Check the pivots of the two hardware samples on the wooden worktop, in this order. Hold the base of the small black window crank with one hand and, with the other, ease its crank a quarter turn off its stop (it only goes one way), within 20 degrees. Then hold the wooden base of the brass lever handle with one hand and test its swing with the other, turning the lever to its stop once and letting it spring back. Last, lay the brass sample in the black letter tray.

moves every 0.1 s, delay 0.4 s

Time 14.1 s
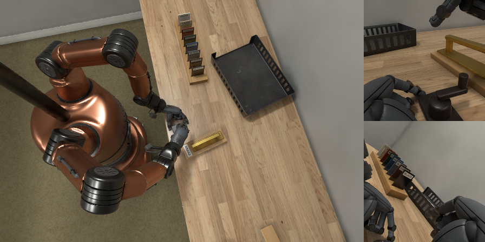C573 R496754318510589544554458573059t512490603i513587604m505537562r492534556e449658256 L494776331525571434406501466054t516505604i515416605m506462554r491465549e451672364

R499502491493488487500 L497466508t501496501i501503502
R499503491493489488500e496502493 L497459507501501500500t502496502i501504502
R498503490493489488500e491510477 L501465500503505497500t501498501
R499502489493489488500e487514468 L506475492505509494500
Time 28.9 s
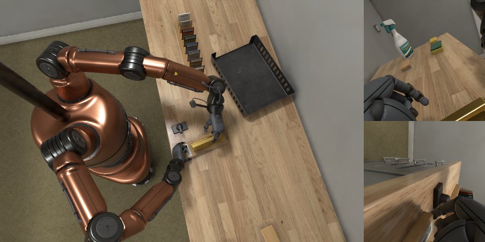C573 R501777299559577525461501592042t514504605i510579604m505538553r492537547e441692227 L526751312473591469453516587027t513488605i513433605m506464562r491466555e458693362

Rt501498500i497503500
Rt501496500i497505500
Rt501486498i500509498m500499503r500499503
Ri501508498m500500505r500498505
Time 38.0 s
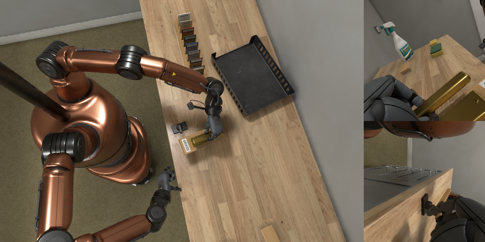C573 R489759270559577525460500592061t513489603i512589603m505537562r492534555e412682218 L524748309474591469453516587000t514466603i514456603m506463552r491464547e456688360

Li500504499
Lt501496499i500504499
Lt501498499i500502499m500500501
Lt500499500i500501500r500500501
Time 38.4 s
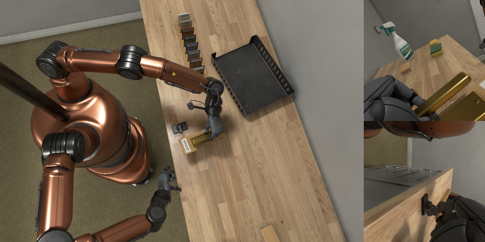C573 R489759270559577525460500592061t513489603i512589603m505537562r492534555e412682218 L524748309474591469453516587000t515466603i514455604m506463552r491464547e456688360

Lt499500500i500499500m500500503r500501502
Lt499500500m500500503r501501503
Li500499500m500501504
Lt501499500i500501500r500501502
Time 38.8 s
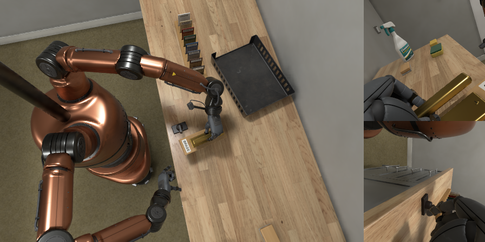C573 R489759270559577525460500592061t513489603i512589603m505537562r492534555e412682218 L524748309474591469453516587000t515467603i514455604m506463552r491464547e456688360

Lt501496499i500505499
Lt502494499i501506498
Lt502495499i501505499m500499499r500500499
Lt501496499i500503499
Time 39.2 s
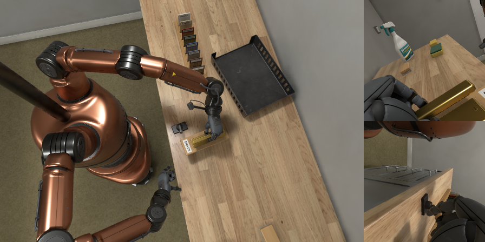C573 R489759270559577525460500592061t513489603i512589603m505537562r492534555e412682218 L524748309474591469453516587001t513471604i513450605m506463557r492465550e456688360

Lt501497499m499500500r501500500
Li500502499m500500502r500500501
Lt500497499r500500502
Lt500497499m500500502r500500502
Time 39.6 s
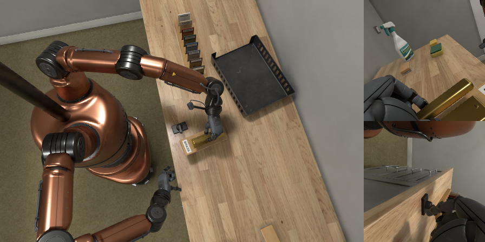C573 R489759270559577525460500592061t513489603i512589603m505537562r492534555e412682218 L524748309474591469453516587002t513471605i513451605m506463557r491466551e456688360

hold
Lt501493498i501506498
Lt502491497i501509497m500500498r500500498
Lt502490497
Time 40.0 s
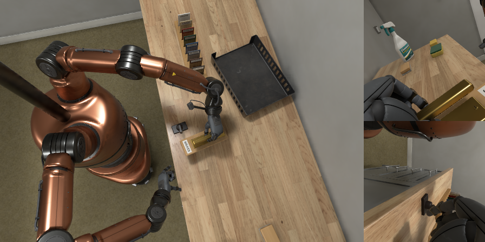C573 R489759270559577525460500592061t513489603i512589603m505537562r492534555e412682218 L524748309474591469453516587003t513472605i513450605m506463558r492466551e456688360

Lt502488496i502512496m500500497r500500498
Lt503486496i503515495r500500498
Lt503485495i503515494m500500498r500500498
Lm500500498r500499498
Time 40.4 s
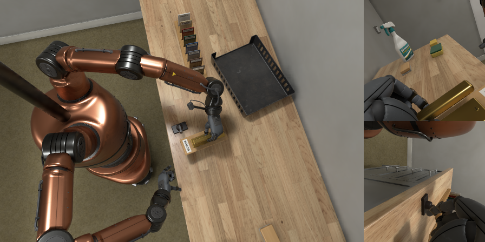C573 R489759270559577525460500592061t513489603i512589603m505537562r492534555e412682218 L524748309474591469453516587002t512471604i513450605m505463558r492466551e456688360

Lt502488496i501512495m500500498r500499498
Lt502490497i500510496m500500498
Lm500499498r500499499
Lt503489497i502511496
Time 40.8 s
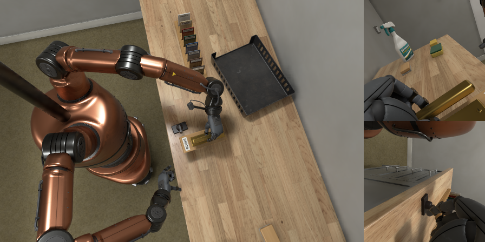C573 R489759270559577525460500592061t513489603i512589603m505537562r492534555e412682218 L524748309474591469453516587000t513470604i515451605m505463555r492466549e456688360

Li502511496
hold
Lt503491497i501509497
Lt503492498i501508498
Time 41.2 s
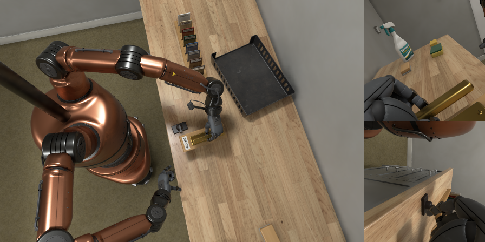C573 R489759270559577525460500592061t513489603i512589603m505537562r492534555e412682218 L524748309474591469453516587000t512469604i513452604m506463553r492464547e456688360

Lt502494498i501507498
Lt502495499i501506498m500500501
Lt501496499i500504499r500501501
Lt501497499i500503499m500501503r500501502
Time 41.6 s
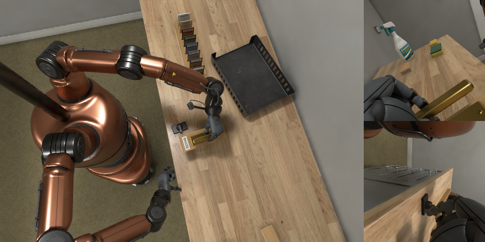C573 R489759270559577525460500592061t513489603i512589603m505537562r492534555e412682218 L524748309474591469453516587000t513469604i514452605m506462553r492464547e456688360

Lt501497499i500502499m500501503r500501503
Lt501497499i500502499m500501504r500501503
Li500501500m500500503r500501503
Li501503499m500500503
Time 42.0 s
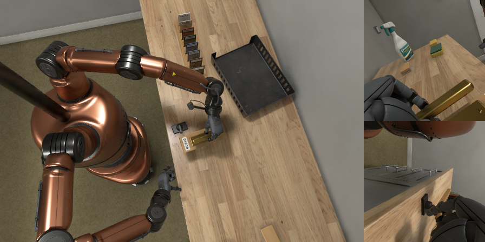C573 R489759270559577525460500592061t513489603i512589603m505537562r492534555e412682218 L524748309474591469453516587002t513471605i513451605m506462553r492464548e456688360

Lt501493498i501506498m500500501
Lt501494498i501506498m500500499r500499499
Lt501493498i501506498
Lt501491497i501509497m500500498r500499498
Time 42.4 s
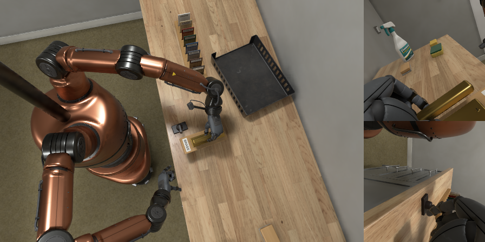C573 R489759270559577525460500592061t513489603i512589603m505537562r492534555e412682218 L524748309474591469453516587003t513472605i513449606m506463558r492466551e456688360

Lt502488496i502512496m500500497r500500498
Lt502487496i502513495r500500498
Lt502487496i502513495m500500498r500499498
Li502513495m500499498
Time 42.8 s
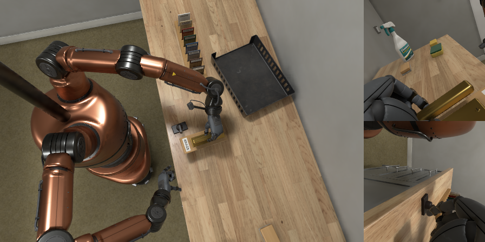C573 R489759270559577525460500592061t513489603i512589603m505537562r492534555e412682218 L524748309474591469453516587003t513472604i513450605m506463557r492465551e456688360

Lr500499498
hold
hold
Lt502489497i502512496
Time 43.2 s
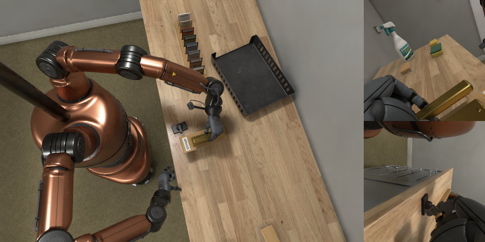C573 R489759270559577525460500592061t513489603i512589603m505537562r492534555e412682218 L524748309474591469453516587000t513470604i513451605m506463554r492464548e456688360

hold
Lt503490497i502511496
Lt502492498i501509497
Lt502494499i501507498
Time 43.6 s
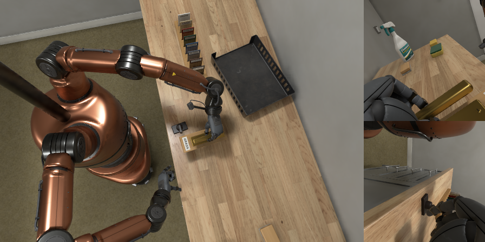C573 R489759270559577525460500592061t513489603i512589603m505537562r492534555e412682218 L524748309474591469453516587001t512470604i513451605m506462553r492464547e456688360

Lt502495499i501505498r500500501
Lt502496499i501504499m500501501r500501502
Lt501496499i500503499m500501503r500501503
Lt500497499r500501503
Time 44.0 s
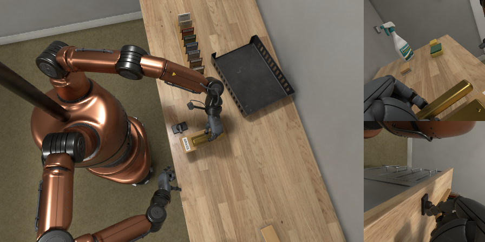C573 R489759270559577525460500592061t513489603i512589603m505537562r492534555e412682218 L524748309474591469453516587002t513471604i513451605m506462553r492464547e456688360

Li500503499m500500503r500501503
Li500502499m500500503
Lt501497499m500500503r500501502
Lt501496499i500503499
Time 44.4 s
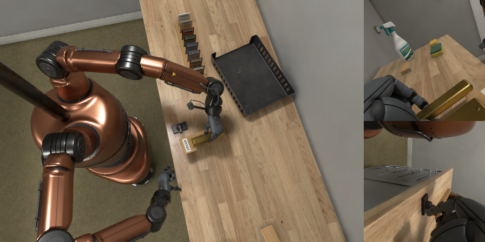C573 R489759270559577525460500592061t513489603i512589603m505537562r492534555e412682218 L524748309474591469453516587003t513472605i513450605m506463555r492465549e456688360

Lt502492498i501507498
Lt503487496i502512496m500500498r500499498
Lt503485495i503514495r500500498
Li502513496m500500497r500500498
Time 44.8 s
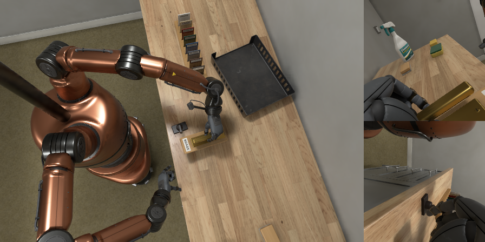C573 R489759270559577525460500592061t513489603i512589603m505537562r492534555e412682218 L524748309474591469453516587004t512473605i513449605m506463558r492466552e456688360

Lt502485495i502514495m500500497r500500498
Lt502485495i502516494
Lm500500498r500499498
Lt503486496i503515495m500499498
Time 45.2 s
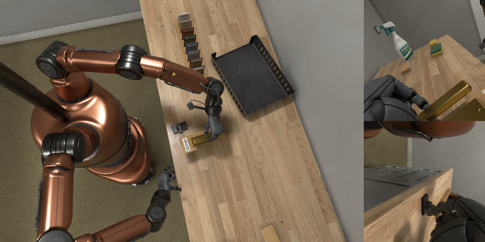C573 R489759270559577525460500592061t513489603i512589603m505537562r492534555e412682218 L524748309474591469453516587003t512472605i513449605m506463557r492465551e456688360

Lt503487496i502514495
Lt503488496i502513495r500499499
Lt503490497i501511496
Lt502491498i501510497
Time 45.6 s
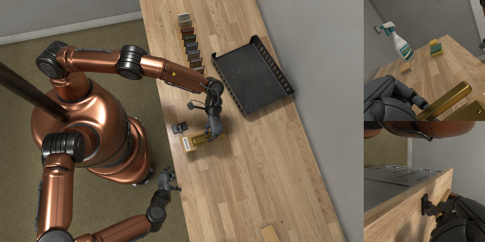C573 R489759270559577525460500592061t513489603i512589603m505537562r492534555e412682218 L524748309474591469453516587003t512471604i513449605m506463555r492465549e456688360

Li501509497
hold
Lt501492498i501508498
Lt502493498i501506498m500500501r500500501
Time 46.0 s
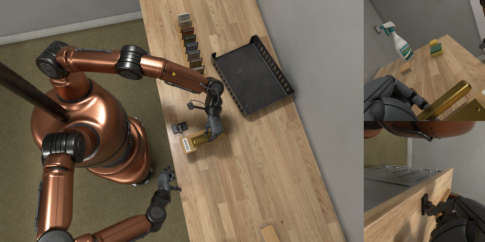C573 R489759270559577525460500592061t513489603i512589603m505537562r492534555e412682218 L524748309474591469453516587004t513472605i513449605m506462553r492464547e456688360

Lt502494498i501505498m499501502r500501502
Lt501495499i500504499m499501503r500501503
Li501505499m500501503r500501503
Lt501491498i501508498
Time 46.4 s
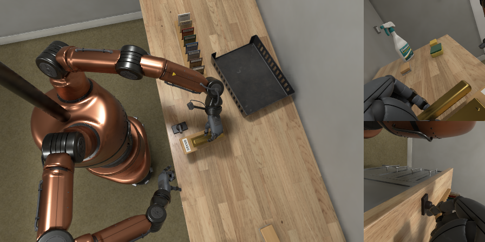C573 R489759270559577525460500592061t513489603i512589603m505537562r492534555e412682218 L524748309474591469453516587005t513473605i513449606m506462553r492464547e456688360

Li501509497m500499500r500500499
Lt502492498i501507498
Lt502493498i501506498r500500499
Lt502494499i501505499m500500501r500500501
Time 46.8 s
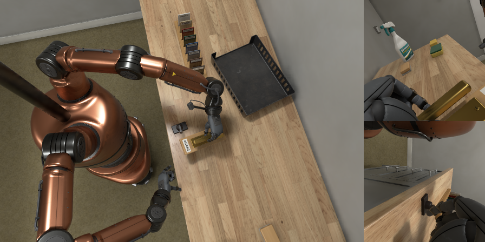C573 R489759270559577525460500592061t513489603i512589603m505537562r492534555e412682218 L524748309474591469453516587005t512474605i513449606m505463556r492465550e456688360

Lt501495499i500504499m500501502
Lr500501502
Lt501496499i500504499m500500502r500501502
Li500503499m500500502r500501502
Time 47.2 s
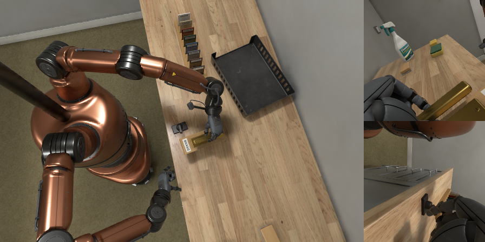C573 R489759270559577525460500592061t513489603i512589603m505537562r492534555e412682218 L524748309474591469453516587005t512473605i513449606m505462556r492465549e456688360

Lm500500502r500500502
Lm500500502
hold
Lr500500501
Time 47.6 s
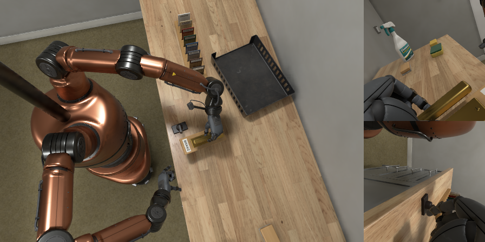C573 R489759270559577525460500592061t513489603i512589603m505537562r492534555e412682218 L524748309474591469453516587005t512474605i513448606m505463558r492466552e456688360

hold
hold
hold
Lm500500501
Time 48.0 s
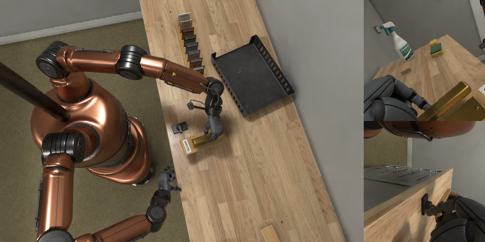C573 R489759270559577525460500592061t513489603i512589603m505537562r492534555e412682218 L524748309474591469453516587006t512474605i513448606m505463560r492466553e456688360

Lt501496499
hold
hold
hold
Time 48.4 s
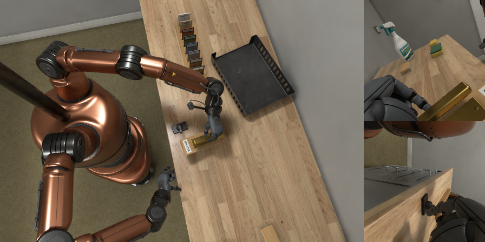C573 R489759270559577525460500592061t513489603i512589603m505537562r492534555e412682218 L524748309474591469453516587007t512474605i513448606m505463560r492466554e456688360

L499501500i500501500m500500501r500500502
L500502500i500499500
L500501500r500500501
hold
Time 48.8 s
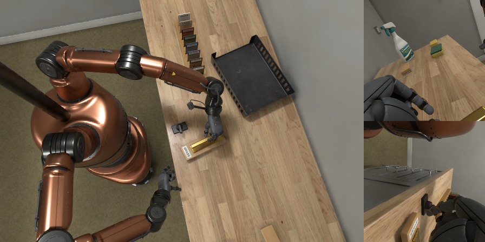C573 R489759270559577525460500592061t513489603i512589603m505537562r492534555e412682218 L524748309474591469453516587002t513472605i513451605m505463561r492466554e456688361

hold
L502496506500497500500
L505492514500493500500
L509488523500488500500
L512485530500485500500
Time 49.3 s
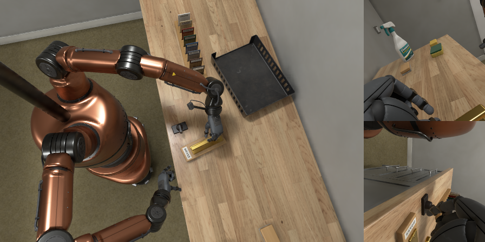C573 R489759270559577525460500592061t513489603i512589603m505537562r492534555e412682218 L524748309474591469453516587001t513471604i513450605m505463562r492466556e456688360

L513485533500483500500e493477518
L513486533500482500500
L513488534500483500500
L513490533501483500500
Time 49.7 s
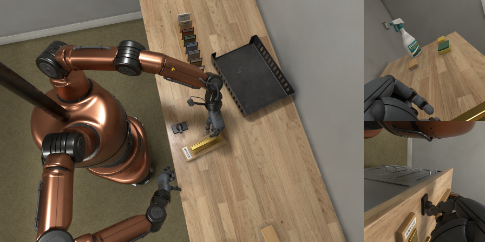C573 R489759270559577525460500592061t513489603i512589603m505537562r492534555e412682218 L526745314477591466444516581001t513471604i513450605m505463562r492466556e455683363

L513493533501482500500
L513494533500482500500
L514497534500482500500
L514499533500483500500
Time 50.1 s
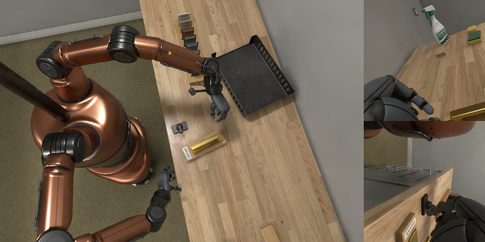C573 R489759270559577525460500592061t513489603i512589603m505537562r492534555e412682218 L532740327485591461427516566001t513471604i513450605m505463562r492466556e452674370

L513500533501483499500
L513500532501482499500
L513501532500482500500
L513501533500482500500
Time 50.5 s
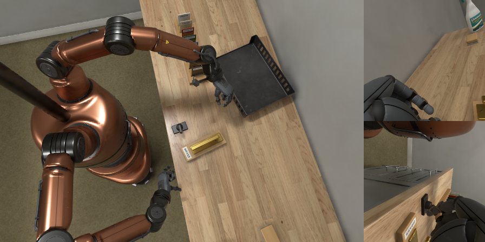C573 R488759270559577525460500592061t513489603i512589603m505537562r492534555e412682218 L539737343497591459410516542001t513471604i513450605m505463562r492466556e450669374

L513502532500483500500
L513501532500483500500
L513501532501482500500
L513502532501482500500
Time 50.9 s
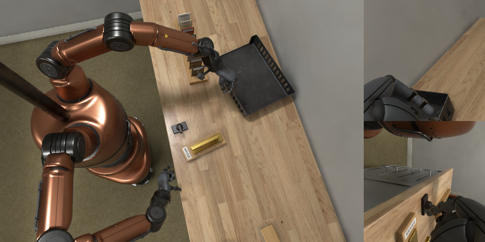C573 R488759270559577525460500592061t513489603i512589603m505537562r492534555e412682218 L546737357508591460403516517001t513471604i513450605m505463562r492466556e450668376

L514501532500482499500
L514502532500482499500
L513505532500483500500
L512511530501483500500
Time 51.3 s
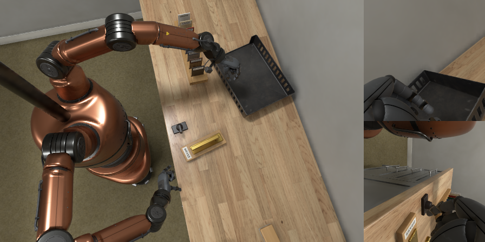C573 R489759270559577525460500592061t513489603i512589603m505537562r492534555e412682218 L552738372518591464402516490001t513471604i513450605m505463562r492466556e451670376

L510522523501487500500
L506533513500492500500
L502536507
L500533503
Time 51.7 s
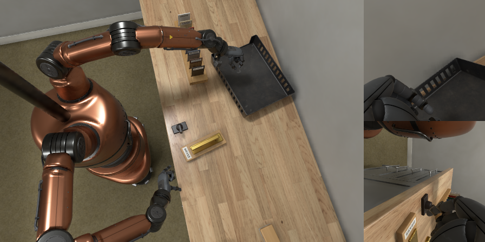C573 R489759270559577525460500592061t513489603i512589603m505537562r492534555e412682218 L558739384527591469407516467001t513471604i513450605m505463562r492466556e454676374

L500527501e504513513
L500522499e502510511
L500517500e502509508
L499513500e501507503
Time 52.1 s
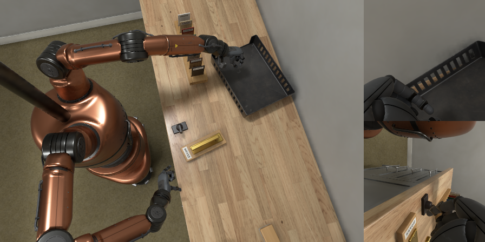C573 R489759270559577525460500592061t513489603i512589603m505537562r492534555e412682218 L562750393531591474413516453001t513471604i513450605m505463562r492466556e458686374

L499507500e501504502
hold
hold
hold
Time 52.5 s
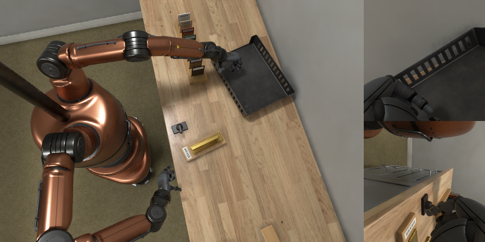C573 R489759270559577525460500592061t513489603i512589603m505537562r492534555e412682218 L562762393531591474413516453001t513471604i513450605m505463562r492466556e459691378

hold
hold
hold
hold
hold
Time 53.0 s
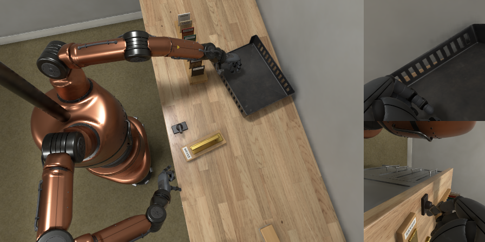C573 R489759270559577525460500592061t513489603i512589603m505537562r492534555e412682218 L562764393531591474413516453001t513471604i513450605m505463562r492466556e459692379

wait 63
L498489495500502500500t499505500i499496500
L496478489501506500500t499517500i499484500
L491475479501511500500i500484500
L488478471501516501500t500512500
L487485468501518501500
L486493467502518501500i500499500
L486497467502518501500
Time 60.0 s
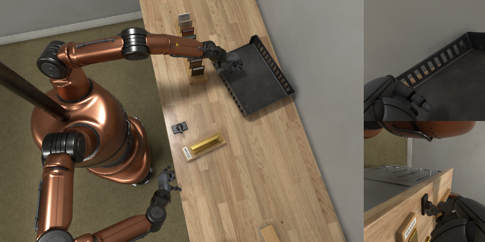C573 R489759270559577525460500592061t513489603i512589603m505537562r492534555e412682218 L561758390530592473411516458015t512480605i512441605m506463562r492466556e458688378

L487498467501519501500
L486499467501519502500e497495499
L486498467502519502500
L487498467502518501500
